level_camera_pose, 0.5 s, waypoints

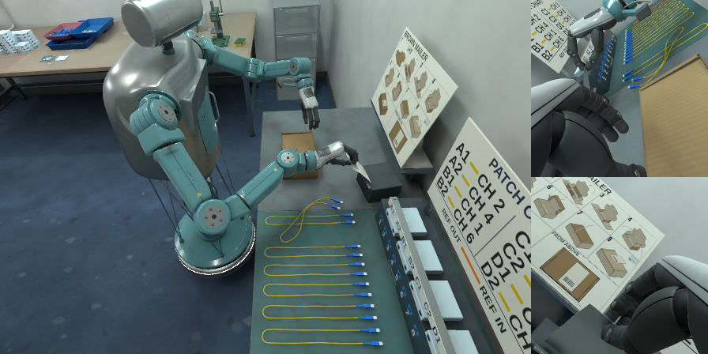R 234 658 666, 75 65 11, 65 -76 9, 0, tips 15 39 123, 21 53 125, 4 53 125. L 126 686 918, 5 98 -17, -32 17 93, 40, tips 15 -19 125, 21 -74 125, 4 -75 125. Base. Camera 1621, -5 73 68, 100 7 0
R559664417575565511565424509000t500500500i500500500m500500500 L532672480505598483468517593040t500500500i500500500m500500500 B500500500

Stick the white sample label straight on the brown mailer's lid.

R525659449581559501559419501000i500499500 L532671480505599484468517593040i500500501m500499500
